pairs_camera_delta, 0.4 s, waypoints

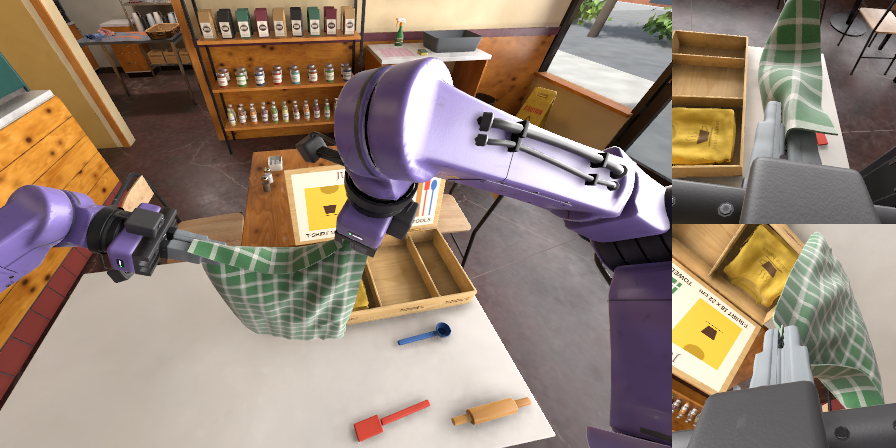R 38 26 377, -3 48 88, -45 78 -44, 3. L -192 46 416, 92 26 31, 3 72 -69, 6. Base. Head 0 46. Camera 797, 0 -70 -72

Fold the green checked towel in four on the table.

R: position x=+6 y=+5 z=+11 rotation rx=+5.2 ry=-10.3 rz=-10.6 grip=+2 | L: position x=+0 y=-6 z=-12 rotation rx=-0.4 ry=-3.8 rz=+5.2 grip=-6 | base forward=+0 left=+0 turn_left=+0.0
